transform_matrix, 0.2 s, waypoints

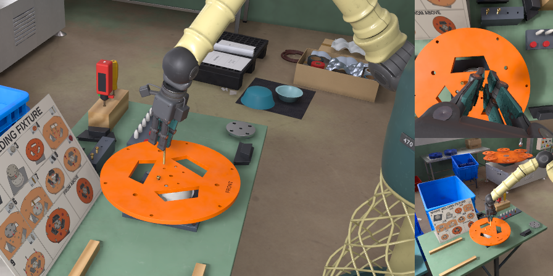R 797 -293 173, 11 -18 -98, -87 -50 0, 9. Base. Camera 1308 813 911, -44 -74 -51, -88 46 9
matrix: 0.487 -0.867 0.107 0.797 -0.849 -0.498 -0.177 -0.293 0.207 -0.004 -0.978 0.173; gripper: 0.009
base: 0.000 0.000 0.000

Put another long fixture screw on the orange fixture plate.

matrix: 0.489 -0.866 0.109 0.796 -0.847 -0.501 -0.177 -0.291 0.208 -0.006 -0.978 0.167; gripper: 0.000
